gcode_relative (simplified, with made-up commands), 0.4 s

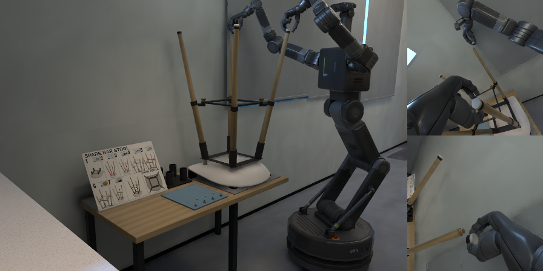R 505 -492 1465, 17 -14 -97, 95 -23 20, 18, tips 16 29 124, 24 61 125, 7 63 125, -10 43 55, -22 42 51. L 297 -93 1445, 17 -11 -98, -64 75 -19, 35, tips 15 -22 125, 24 -72 126, 6 -72 125, -10 -40 66, -22 -39 59. Base. Camera 1219 1861 1266, -20 -96 -21, -98 21 0

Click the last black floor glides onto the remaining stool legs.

T1 G91 G1 X8.7 Y5.8 Z0.2 A0.0 B0.0 C0.0 S3.2
T2 G91 G1 X1.2 Y0.9 Z-0.2 A0.0 B0.0 C0.0 S34.9
